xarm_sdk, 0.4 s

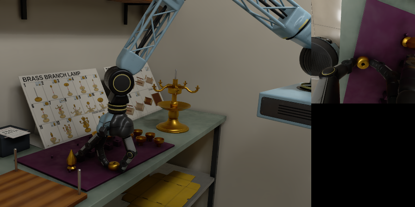R 507 529 32, 4 1 -100, 93 36 4, 36, tips 0 -31 176, 30 121 161, 0 28 179, -30 123 159. Camera -275 1194 476, 66 -72 -23, -73 -68 5
arm.set_servo_cartesian([507.3, 529.1, 32.5, 177.6, 0.2, 111.3])
arm.set_gripper_position(199)
arm.move_thumb(0.0, -31.1, 176.4)
arm.move_index(30.3, 120.7, 160.5)
arm.move_middle(0.0, 27.9, 178.9)
arm.move_ring(-30.3, 123.1, 158.5)

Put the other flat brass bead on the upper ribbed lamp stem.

arm.set_servo_cartesian([507.7, 529.5, 45.3, 177.5, 0.2, 111.3])
arm.set_gripper_position(100)
arm.move_thumb(0.0, -10.5, 168.8)
arm.move_index(30.3, 111.6, 168.2)
arm.move_middle(0.0, -1.5, 167.3)
arm.move_ring(-30.3, 111.3, 168.0)
